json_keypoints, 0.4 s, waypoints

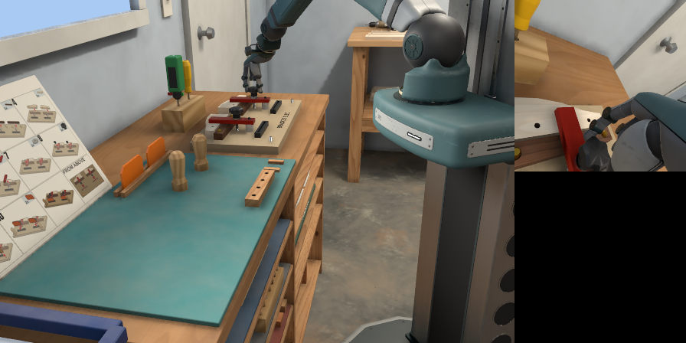R 248 -713 892, 1 -1 -100, 20 -98 1, 11, tips 1 28 125, 31 64 126, 6 44 70. Base. Camera 671 857 1284, -24 -89 -39, -96 27 -3
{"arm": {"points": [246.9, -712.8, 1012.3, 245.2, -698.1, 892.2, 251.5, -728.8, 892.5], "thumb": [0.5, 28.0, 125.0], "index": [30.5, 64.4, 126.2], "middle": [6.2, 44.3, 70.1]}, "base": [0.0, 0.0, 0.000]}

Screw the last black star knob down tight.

{"arm": {"points": [246.4, -712.9, 1012.1, 245.6, -701.9, 892.0, 250.3, -724.9, 892.2], "thumb": [19.3, 42.3, 120.2], "index": [18.1, 52.5, 121.2], "middle": [6.1, 44.3, 69.3]}, "base": [0.1, 0.0, 0.000]}
